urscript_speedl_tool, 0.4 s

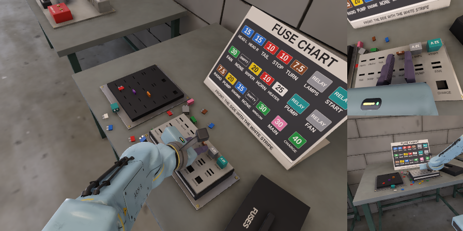R 85 518 310, 73 45 51, 56 2 -83, 24. Base. Camera 585, 1 78 63, 100 -2 0

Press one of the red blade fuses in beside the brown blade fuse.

speedl(in_tool([0.031, -0.054, -0.038, -0.10, -0.20, 0.28]), a=5)
rq_move(171)
set_base([0.000, 0.000, 0.000])
